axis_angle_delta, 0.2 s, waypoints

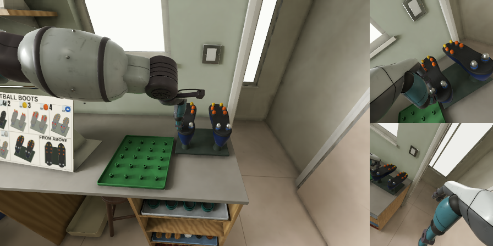R 469 -432 470, 0 0 -100, 100 0 0, 119, tips 21 -14 152, 30 130 154, 6 130 155. L 713 50 173, 1 -2 -100, -100 6 -2, 10, tips 22 -36 153, 23 -80 155, 9 -54 93. Base. Head 3 36. Camera 243 5 514, 81 4 -59, 5 -100 0

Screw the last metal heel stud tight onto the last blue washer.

right position: 0.0 -0.1 0.0; rotation: 0.97 -0.21 0.09 0.1; thumb: 0.0 0.0 0.0; index: 0.0 0.0 0.0
left position: -0.1 -0.2 0.0; rotation: 0.04 -0.01 1.00 27.5; thumb: 0.0 0.0 0.0; index: 0.0 0.0 0.0; middle: 0.0 0.0 0.0
base: 0.0 0.0 0.0
